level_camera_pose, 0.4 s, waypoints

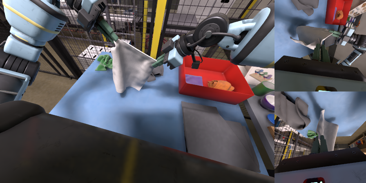R 83 266 344, -56 77 31, -27 19 -94, 4. L -91 169 371, 65 75 -16, 68 -66 -33, 6. Base. Head 14 54. Camera 501, 0 81 58, 100 0 0
R521566336444577531473519406004 L477542343565575484568434467006 B500500500 E500500

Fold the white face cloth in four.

R525559335464586537472527408004 L477546345562578494570441459007
